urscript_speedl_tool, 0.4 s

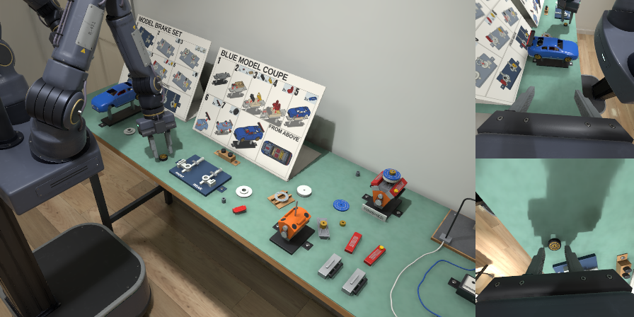R -236 776 1026, 13 97 -22, 86 0 51, 39. L -588 641 1420, 52 71 -48, -68 0 -74, 80. Base. Camera 807, 0 62 79, 100 -1 0

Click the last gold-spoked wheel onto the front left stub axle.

speedl(in_tool([0.001, 0.000, 0.018, 0.00, 0.00, 0.00]), a=5) # right
rq_move(218) # right
speedl(in_tool([0.000, 0.000, 0.000, 0.00, 0.00, 0.00]), a=5) # left
rq_move(69) # left
set_base([0.000, 0.000, 0.000])
